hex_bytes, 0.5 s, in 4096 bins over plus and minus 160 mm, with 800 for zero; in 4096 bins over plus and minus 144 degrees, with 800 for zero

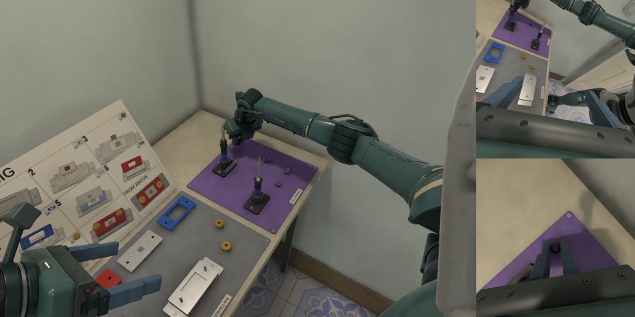R -2 652 782, -17 93 33, 89 -1 46, 18. L -160 411 212, 66 55 51, 73 -31 -60, 110. Base. Camera 693, 0 69 73, 100 0 0

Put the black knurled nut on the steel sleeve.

8317A037E800800800FFF800800800800800800000800800800
